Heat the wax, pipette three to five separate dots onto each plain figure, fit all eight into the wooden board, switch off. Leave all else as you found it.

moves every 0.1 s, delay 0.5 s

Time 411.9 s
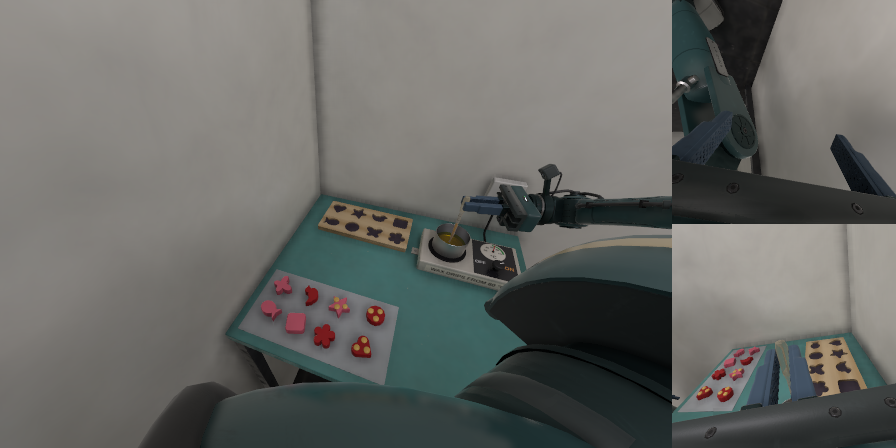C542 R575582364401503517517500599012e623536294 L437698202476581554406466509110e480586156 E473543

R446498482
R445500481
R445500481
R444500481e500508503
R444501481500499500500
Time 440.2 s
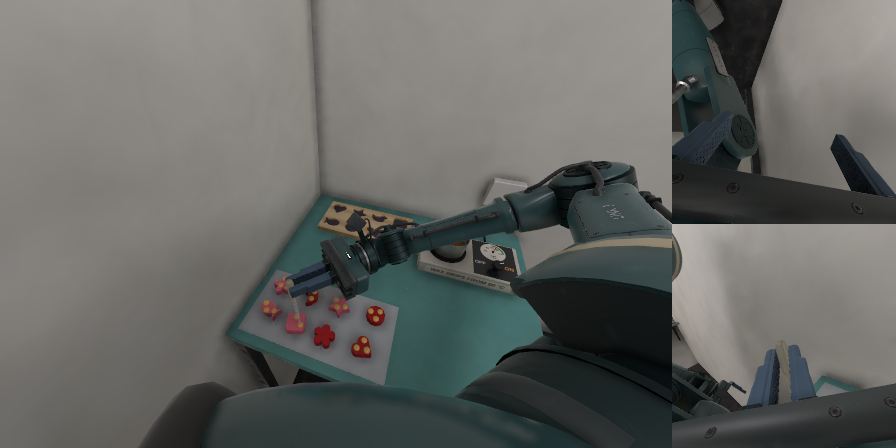C542 R482591312410503456456500590012e596551324 L437698202476581554406466509110e480586156 E473543

hold
hold
hold
R508494504
R517487509e513487493
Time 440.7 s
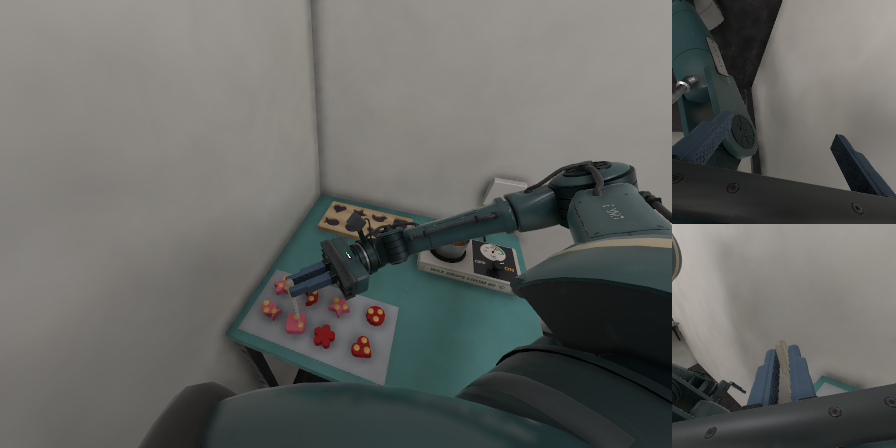C542 R482591312410503456456500590012e596551324 L437698202476581554406466509110e480586156 E473543

R527480515e520481488
R534475519
R538472521
R539472521499501501500
R540476522499503501500
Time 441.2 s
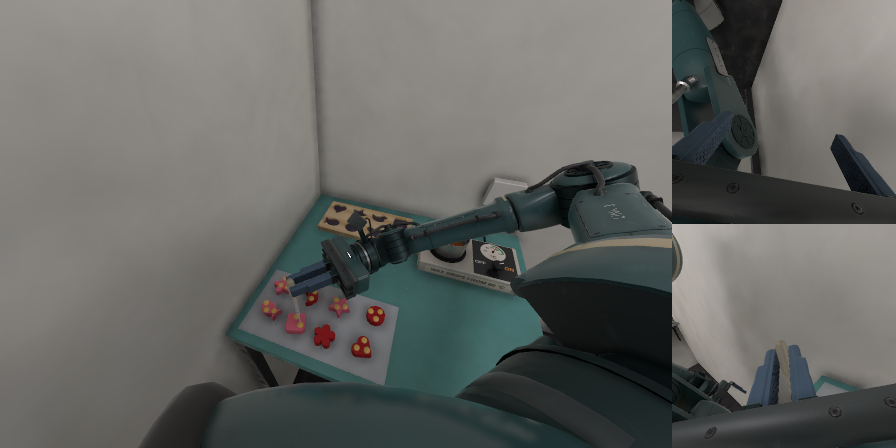C542 R485589313410503457456500590013e599548323 L437698202476581554406466509110e480586156 E473543

R542480523500504500500
R545486524500507500500
R547492526500509500500
R549496527500511501500
R549498527500513500500
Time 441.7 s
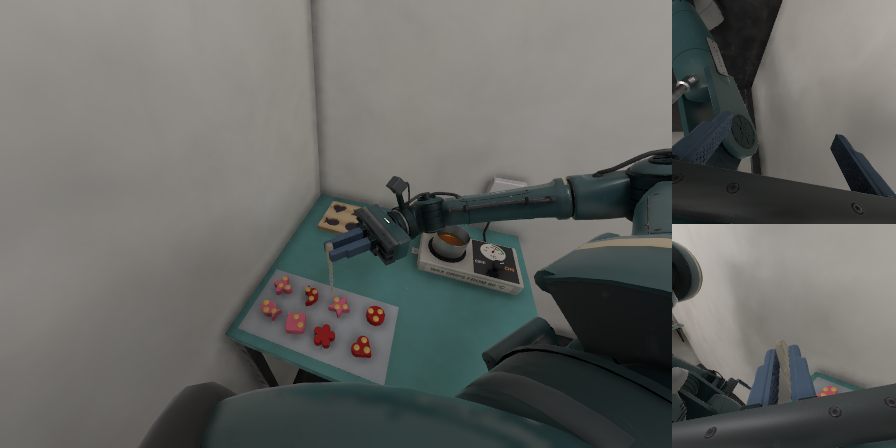C542 R504575324409503458458500591013e613540310 L437698202476581554406466509110e480586156 E473543

R549499527500514500500
R549500527500513500500e508501479
R549501528500513500500e506502483
R548500527500513500500e504502485
R549500527500514500500e504501489
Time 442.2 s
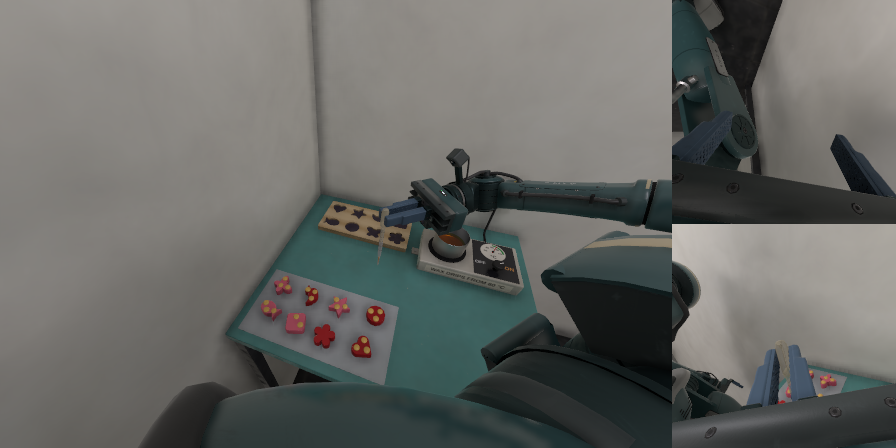C542 R529570338404503473473500596013e623539294 L437698202476581554406466509110e480586156 E473543

R548501526500513500500e502500493
R544506524500512500500e500501499
R535510520500510500500
R521516513500506500500
R509519506500503500500
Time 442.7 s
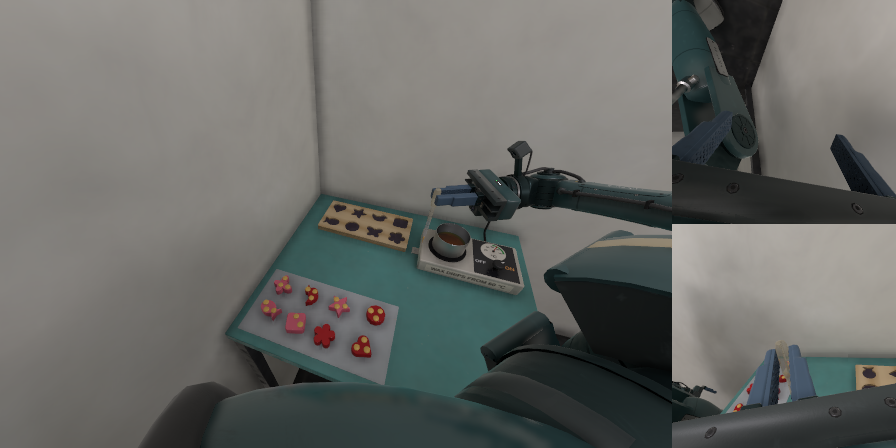C542 R556570353400503498498500600013e627539286 L437698202476581554406466509110e480586156 E473543

R502513502
R500505500
hold
hold
R500500500500500500504
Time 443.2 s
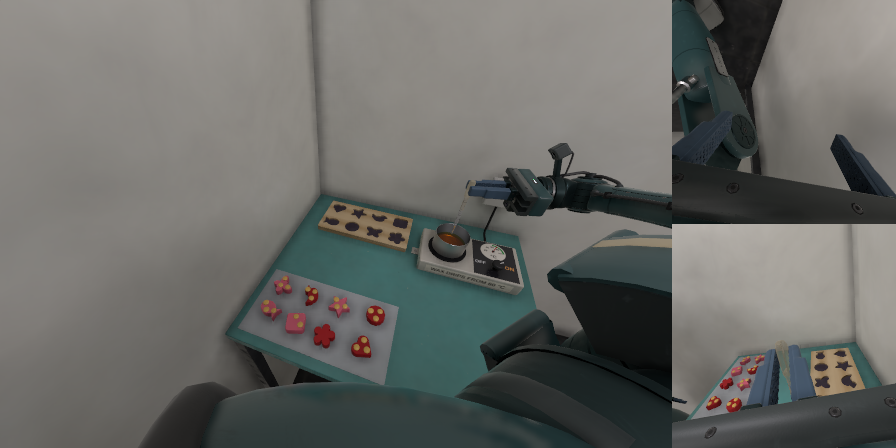C542 R575576364401503516516500599013e626540288 L437698202476581554406466509110e480586156 E473543

hold
R500500500500500500504
R500501500
R500506500
R500512500
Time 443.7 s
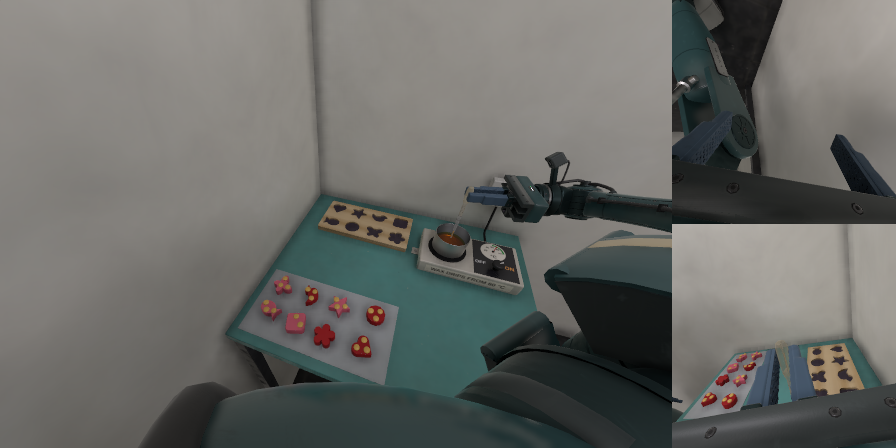C542 R575577364401503516516500599012e626540289 L437698202476581554406466509110e480586156 E473543

R500515500500500500504
R500514500
R500508500
R500503500
hold
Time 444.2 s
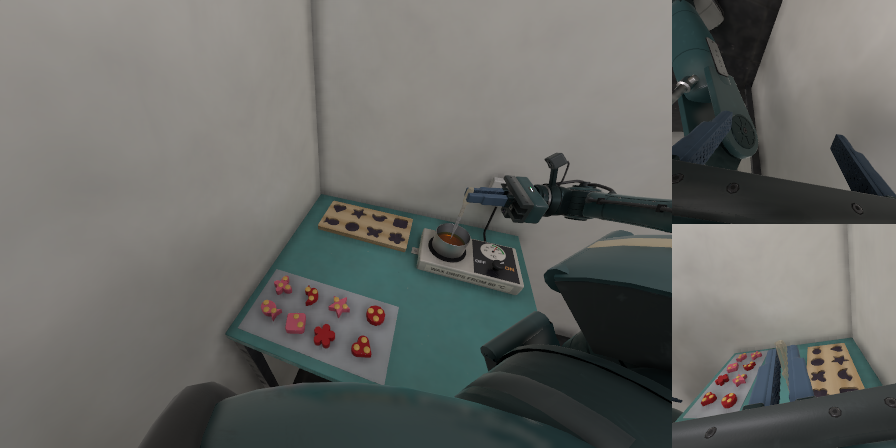C542 R575579364401503516516500599010e625540290 L437698202476581554406466509110e480586156 E473543

hold
R500500500500500500509
hold
R500500500500500500509
hold
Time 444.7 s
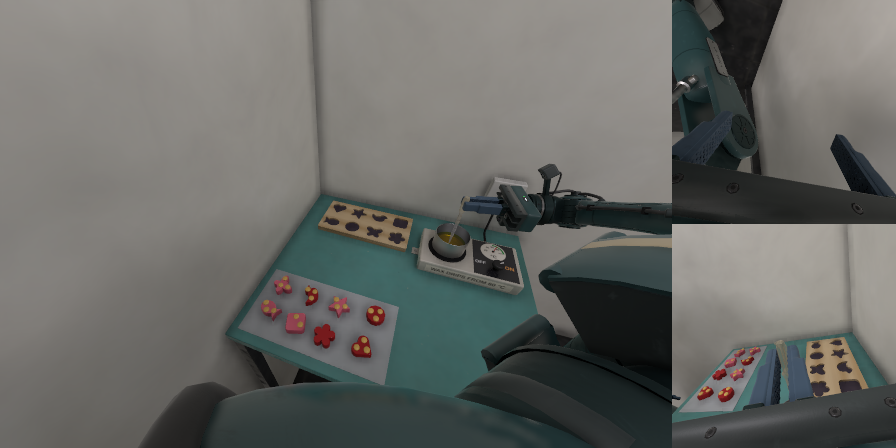C542 R575584364401503516516500599010e624540292 L437698202476581554406466509110e480586156 E473543

R500500500500500500509
hold
hold
R500488500
R499475500
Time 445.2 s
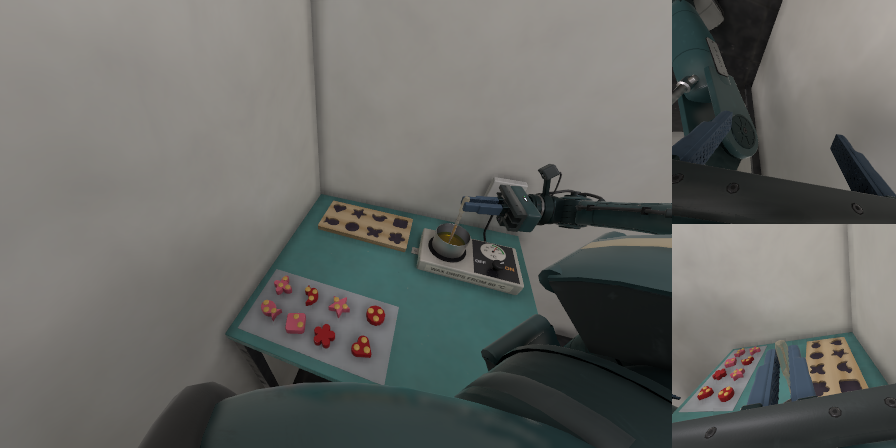C542 R575584364401503516516500599012e624540292 L437698202476581554406466509110e480586156 E473543

R493469496
R483470492
R468480484e507500475
R454491476e506501477
R448498473e504502482
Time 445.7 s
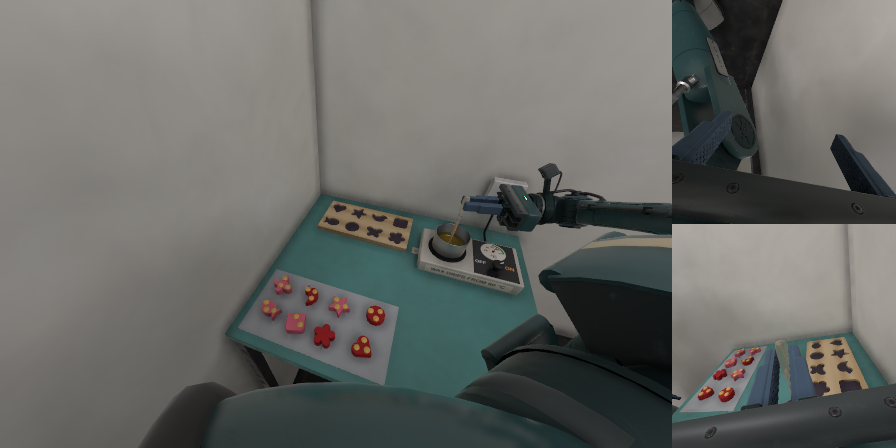C542 R575580364401503516516500599012e625539289 L437698202476581554406466509110e480586156 E473543

R446500472
R445501472
R445501472
R446501472e499503504
R446501472e498506509
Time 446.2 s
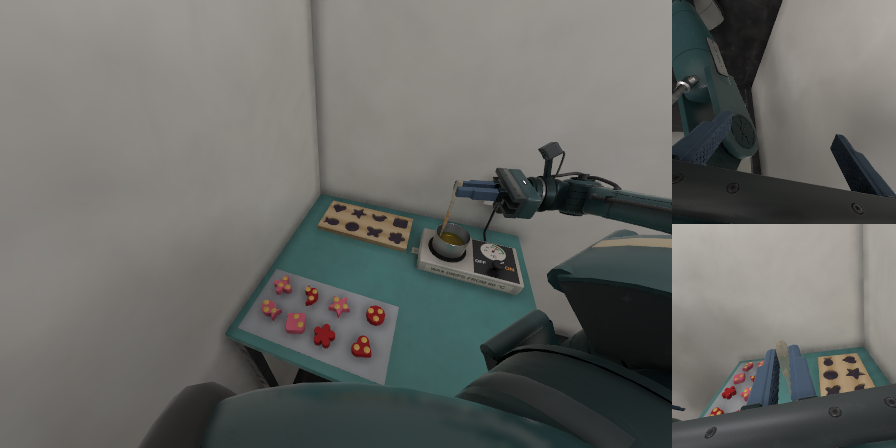C542 R559570355401503516516500599012e629539278 L437698202476581554406466509110e480586156 E473543

R446502472500499500500
R446503472500497500500
R449507473500494499500
R453511475500490499500
R457516478500485500500e470493558
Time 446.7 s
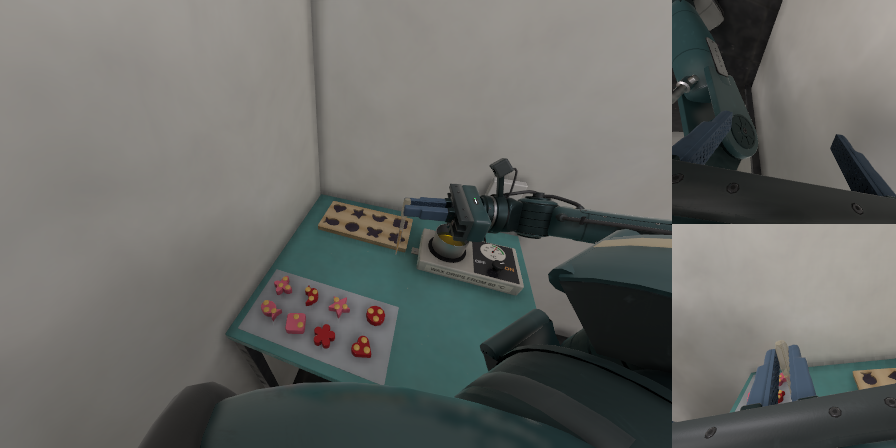C542 R529570340401503517517500599012e629541278 L437698202476581554406466509110e480586156 E473543

R459520479500481500500e464498559 Le500500499
R461523479500478500500e456504556
R461523478500477500500
R464521480500478500500
R469519482500481500500
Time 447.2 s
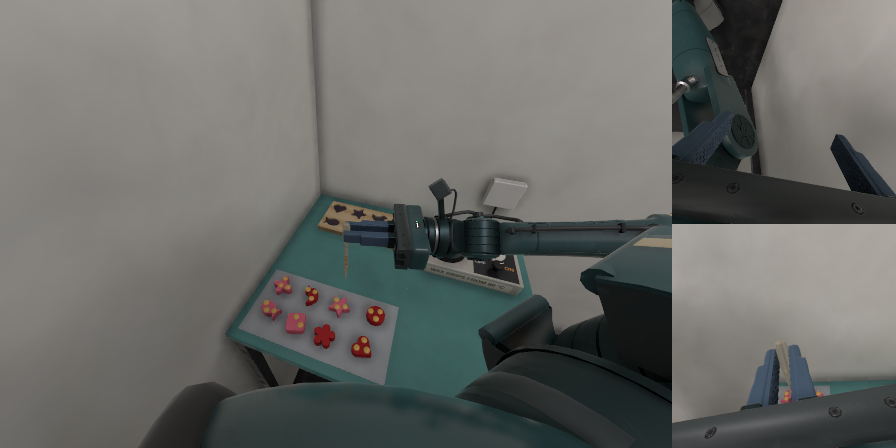C542 R502573325400503505505500600012e619540302 L437698202476581554406466509110e480586156 E473543

R479519488500487499500
R489517494500494499500
R497510498500498500500
hold
hold
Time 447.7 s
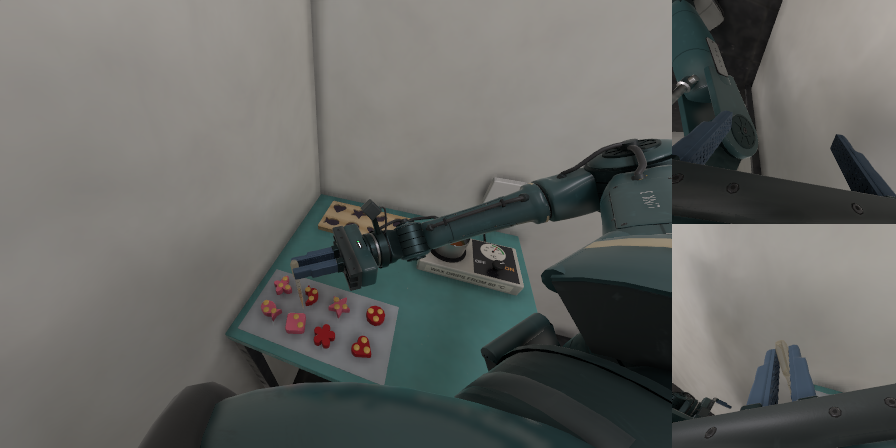C542 R481584314406503465465500594012e594543327 L437698202476581554406466509110e480586156 E473543

hold
R500500500500500500508
hold
hold
hold
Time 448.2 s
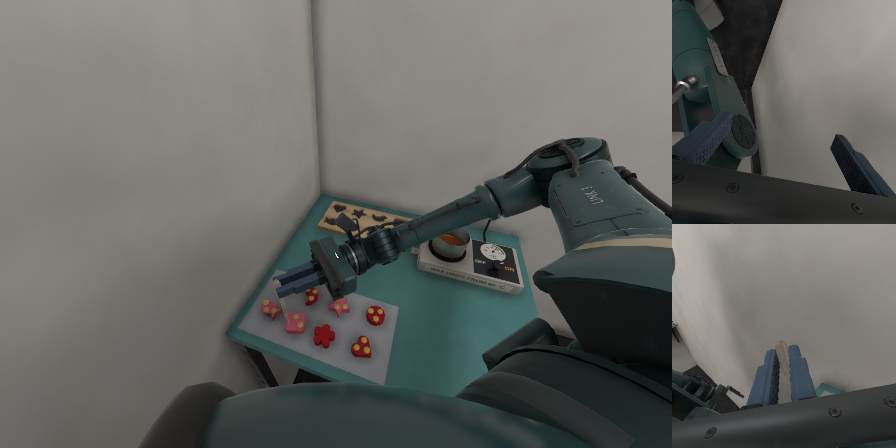C542 R477590311410503457457500590012e588545330 L437698202476581554406466509110e480586156 E473543

hold
R500500500500500500509
hold
hold
hold
